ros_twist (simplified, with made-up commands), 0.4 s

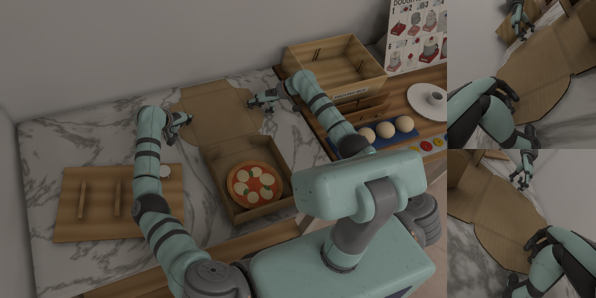R 669 -177 6, 6 12 -99, 44 89 13, 28, tips 13 11 91, 13 67 91, 5 36 63. L 665 113 6, 6 -12 -99, -48 87 -13, 28, tips 13 -11 91, 13 -68 91, 5 -36 62. Base. Camera -48 325 1009, 50 -26 -83, -35 -93 9

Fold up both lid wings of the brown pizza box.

right_twist: {linear: {x: -0.001, y: 0.002, z: -0.020}, angular: {x: 0.00, y: 0.00, z: 0.00}}
right_gripper: {position: 0.029}
right_thumb: {thumb_x: 0.000, thumb_y: 0.000, thumb_z: 0.000}
right_index: {index_x: 0.000, index_y: 0.000, index_z: 0.000}
right_middle: {middle_x: 0.000, middle_y: 0.000, middle_z: 0.000}
left_twist: {linear: {x: -0.001, y: -0.003, z: -0.018}, angular: {x: 0.00, y: 0.00, z: 0.00}}
left_gripper: {position: 0.028}
left_thumb: {thumb_x: 0.000, thumb_y: 0.000, thumb_z: 0.000}
left_index: {index_x: 0.000, index_y: 0.000, index_z: 0.000}
left_middle: {middle_x: 0.000, middle_y: 0.000, middle_z: 0.000}
cmd_vel: {linear: {x: 0.000, y: 0.000}, angular: {z: 0.000}}
